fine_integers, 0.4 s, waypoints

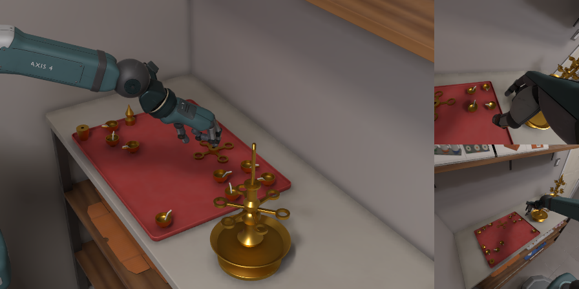R 576 -152 184, 28 26 -92, 69 -72 1, 32, tips 15 14 124, 15 79 126, 6 43 74. Base. Camera -29 -1129 930, 46 70 -55, 83 -55 0
57636,-15189,18395,-27404,-10984,-5442,3204,1457,1425,12419,1511,7923,12554,612,4336,7385,0,0,0

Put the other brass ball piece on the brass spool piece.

63919,-1540,14756,-25428,-13880,-5386,3248,1469,1392,12421,1513,7944,12556,610,4337,7397,11,0,-1
